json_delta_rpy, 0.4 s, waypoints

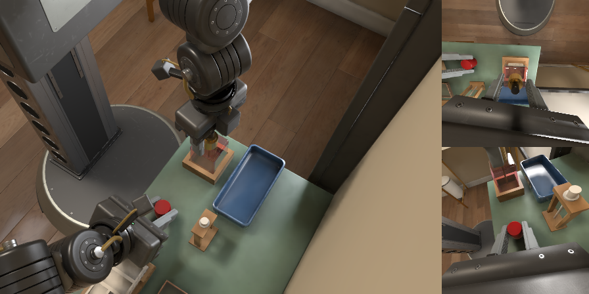R 401 -209 881, 8 74 -66, 99 -10 0, 28. L 413 -78 954, 0 0 -100, 18 98 0, 46. Camera 592 -389 1597, -21 42 -88, 85 53 5

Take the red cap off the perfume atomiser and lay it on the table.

{"right": {"position": {"x": 0.5, "y": 0.5, "z": -0.4}, "rotation": {"roll": -0.1, "pitch": 0.0, "yaw": 0.0}, "grip": 0.42}, "left": {"position": {"x": 1.3, "y": 0.1, "z": 0.0}, "rotation": {"roll": 0.0, "pitch": 0.0, "yaw": 0.1}}}
